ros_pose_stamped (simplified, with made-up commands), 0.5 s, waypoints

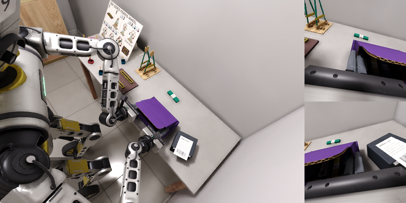R 500 -154 84, 90 28 -34, 30 -95 0, 2. L 446 19 85, 89 28 -35, 30 -95 0, 2. Base. Camera 248 -371 783, 31 46 -83, 91 -40 11
right_pose: {position: {x: 0.5003, y: -0.1544, z: 0.0839}, orientation: {x: -0.810, y: -0.124, z: -0.566, w: 0.087}}
right_gripper: {position: 0.0019}
left_pose: {position: {x: 0.4458, y: 0.0190, z: 0.0854}, orientation: {x: -0.811, y: -0.127, z: -0.564, w: 0.086}}
left_gripper: {position: 0.0019}
base: {forward: 0.0000, left: 0.0000, turn_left: 0.000}

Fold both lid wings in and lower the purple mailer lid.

right_pose: {position: {x: 0.4987, y: -0.1540, z: 0.0847}, orientation: {x: -0.812, y: -0.125, z: -0.563, w: 0.087}}
right_gripper: {position: 0.0159}
left_pose: {position: {x: 0.4462, y: 0.0188, z: 0.0852}, orientation: {x: -0.812, y: -0.127, z: -0.564, w: 0.087}}
left_gripper: {position: 0.0000}
